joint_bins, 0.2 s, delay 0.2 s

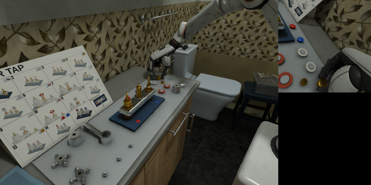R joints 28 46 74 29 62 -110, 733 -204 31, 1 1 -100, 77 64 1, 21, tips 22 42 177, 33 84 178, 9 85 178, -14 57 92, -30 56 83. Torso joints 520. Base. Camera 192 515 453, 60 -61 -52, -72 -69 -2

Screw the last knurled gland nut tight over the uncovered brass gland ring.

128 126 128 127 129 129 9 128 128 128 128 128 128 128 128 128 128 128 126 128 128 127 128 128 128 128
